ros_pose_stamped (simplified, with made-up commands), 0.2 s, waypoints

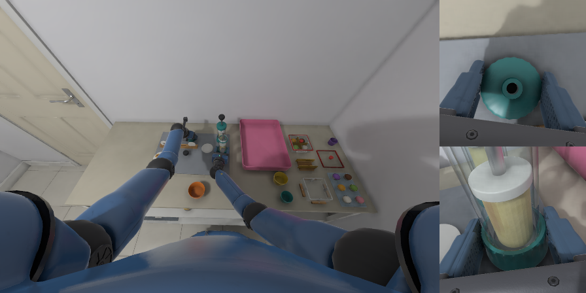R 656 -1 33, 93 -13 -35, -14 -99 1, 68. L 758 219 35, 50 -14 -86, -26 -96 0, 63. Base. Camera 103 2 834, 58 2 -81, 3 -100 0
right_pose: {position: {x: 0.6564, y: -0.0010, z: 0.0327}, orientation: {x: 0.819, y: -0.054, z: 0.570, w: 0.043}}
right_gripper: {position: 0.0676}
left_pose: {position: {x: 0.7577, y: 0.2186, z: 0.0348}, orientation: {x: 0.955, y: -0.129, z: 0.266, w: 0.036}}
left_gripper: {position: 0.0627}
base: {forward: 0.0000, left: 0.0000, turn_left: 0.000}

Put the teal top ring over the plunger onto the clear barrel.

right_pose: {position: {x: 0.6568, y: -0.0010, z: 0.0319}, orientation: {x: 0.819, y: -0.055, z: 0.570, w: 0.041}}
right_gripper: {position: 0.0581}
left_pose: {position: {x: 0.7543, y: 0.2129, z: 0.0639}, orientation: {x: 0.954, y: -0.137, z: 0.265, w: 0.039}}
left_gripper: {position: 0.0527}
base: {forward: 0.0001, left: 0.0000, turn_left: 0.000}
